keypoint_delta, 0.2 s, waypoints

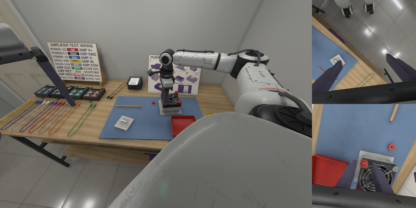R 52 426 492, 0 100 0, -15 0 99, 44. L -279 185 161, 0 100 0, -69 0 -73, 128. Base. Head -47 43. Camera 548, 0 68 73, 100 0 0

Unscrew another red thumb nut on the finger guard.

R500512501500500500500500500 L500500500 B500500500
